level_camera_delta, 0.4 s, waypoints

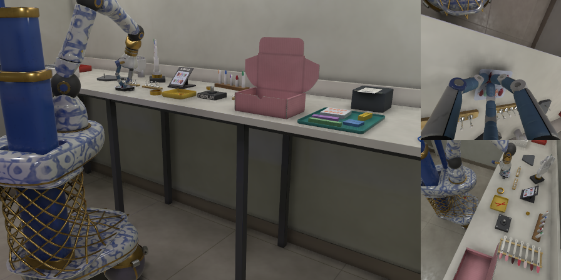R -416 316 1903, -32 94 15, -55 -31 78, 7, tips 0 -14 147, 7 4 147, -12 7 147. Base. Camera 1153, 0 30 95, 100 1 0

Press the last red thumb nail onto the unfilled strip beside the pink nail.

R501500501501501500498t500502499i501500500m500500500 B500500500
